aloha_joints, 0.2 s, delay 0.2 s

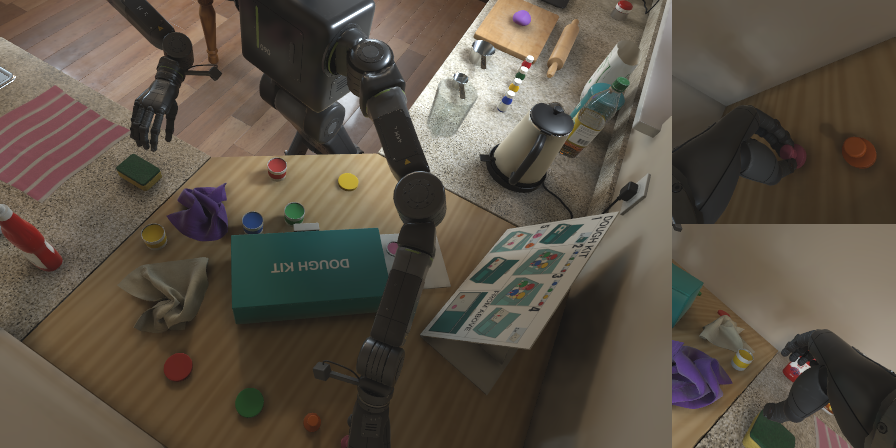R joints 93 53 -123 144 -13 -60 102, 378 -76 153, 48 28 -83, 72 42 56, 72, tips 15 3 124, 21 91 125, 4 91 125, -12 91 122, -28 92 108. L joints 77 62 -104 40 88 -31 27, 532 698 29, 5 4 -100, -78 -62 -6, 9, tips 15 -32 125, 23 -59 125, 6 -53 125, -10 -41 59, -21 -41 53. Torso joints 392. Base. Camera 696 642 988, -46 -27 -85, -67 74 12
[1.347, 1.077, -1.815, 0.696, 1.530, -0.536, 0.477, 0.09, 0.015, -0.032, 0.125, 0.023, -0.059, 0.125, 0.006, -0.053, 0.125, -0.010, -0.041, 0.059, -0.021, -0.041, 0.053, 1.624, 0.919, -2.146, 2.511, -0.221, -1.055, 1.776, 0.75, 0.015, 0.003, 0.124, 0.021, 0.091, 0.125, 0.004, 0.091, 0.125, -0.012, 0.091, 0.122, -0.028, 0.092, 0.108, 0.392, 0.000, 0.000, 0.000]

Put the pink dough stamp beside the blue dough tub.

[1.518, 1.226, -1.839, 1.005, 1.305, -0.666, 0.660, 0.00, 0.015, -0.040, 0.123, 0.023, -0.055, 0.124, 0.006, -0.050, 0.124, -0.011, -0.042, 0.057, -0.021, -0.042, 0.052, 1.624, 0.922, -2.147, 2.513, -0.224, -1.054, 1.776, 0.76, 0.015, 0.003, 0.124, 0.021, 0.091, 0.125, 0.004, 0.091, 0.125, -0.012, 0.092, 0.122, -0.028, 0.093, 0.108, 0.392, 0.000, 0.000, 0.000]
